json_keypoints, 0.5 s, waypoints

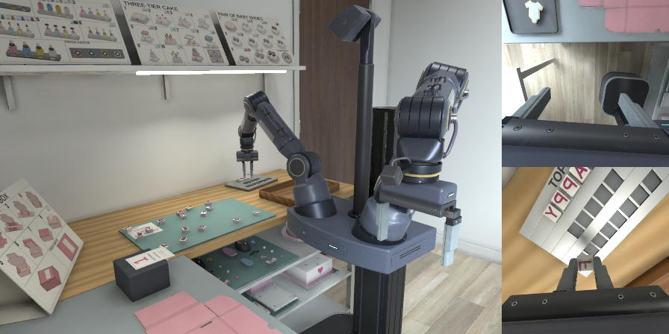R 5 -689 880, 0 1 -100, -85 52 0, 25. L 421 462 1052, 0 0 -100, 0 -100 0, 110. Base. Camera 966 772 1339, -54 -81 -23, -82 56 -4
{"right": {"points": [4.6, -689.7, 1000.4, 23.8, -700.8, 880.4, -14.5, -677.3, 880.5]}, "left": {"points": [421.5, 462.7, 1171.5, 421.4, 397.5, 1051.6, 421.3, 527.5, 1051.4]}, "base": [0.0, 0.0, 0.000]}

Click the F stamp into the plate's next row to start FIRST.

{"right": {"points": [-72.9, -740.3, 992.8, -68.3, -748.6, 872.7, -77.8, -731.0, 872.8]}, "left": {"points": [421.5, 462.8, 1171.4, 421.4, 397.6, 1051.6, 421.4, 527.6, 1051.3]}}
